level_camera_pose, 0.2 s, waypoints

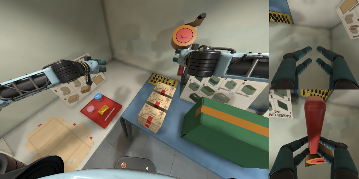R 247 227 422, 25 38 89, -96 -1 27, 16, tips 19 -18 129, 19 14 128, -19 14 129, -19 -18 129. L -193 296 455, 24 42 87, -96 0 27, 12, tips 19 14 131, 19 -14 131, -19 -14 131, -19 14 131. Base. Head 6 49. Camera 669, 0 75 66, 100 0 0
R562557355525538589404499527016t500500500i500500500m500500500r500500500 L452574364524542587404500527012t500500500i500500500m500500500r500500500 B500500500 E500500

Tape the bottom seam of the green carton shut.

R561557357525537589404500527001t500512496i501477487m501478488r501528485 L451575365524542587404500527012 E501500
